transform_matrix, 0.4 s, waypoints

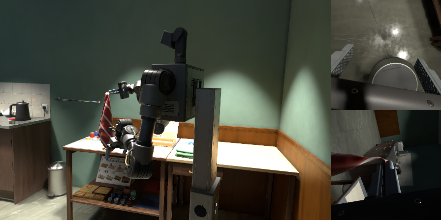R 587 -112 1349, 95 23 -20, 19 5 98, 2. L 399 88 999, 37 -16 -91, -40 -92 0, 104. Base. Camera -351 1168 1423, 38 -92 -12, -92 -39 3
right matrix: -0.240 0.191 0.952 0.587 0.971 0.048 0.235 -0.112 -0.001 0.980 -0.197 1.349; gripper: 0.002
left matrix: 0.838 -0.401 0.370 0.399 -0.366 -0.916 -0.165 0.088 0.405 0.003 -0.914 0.999; gripper: 0.104
base: 0.000 0.000 0.000

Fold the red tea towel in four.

right matrix: -0.240 0.185 0.953 0.579 0.971 0.049 0.235 -0.112 -0.003 0.981 -0.192 1.353; gripper: 0.003
left matrix: 0.835 -0.401 0.376 0.394 -0.366 -0.916 -0.165 0.087 0.410 0.000 -0.912 1.001
base: -0.100 0.000 -0.003
